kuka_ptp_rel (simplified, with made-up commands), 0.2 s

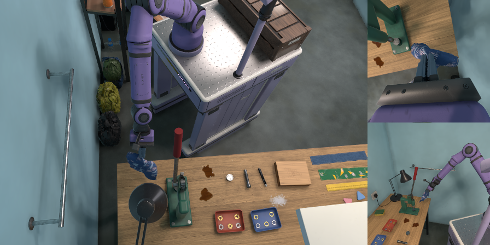R joints -20 42 23 109 -131 1 -75, 747 383 1002, 29 50 -81, 86 -51 0, 2. Camera 914 768 2144, -31 -33 -89, -84 53 10

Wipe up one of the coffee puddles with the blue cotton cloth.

GRIP(5.2)
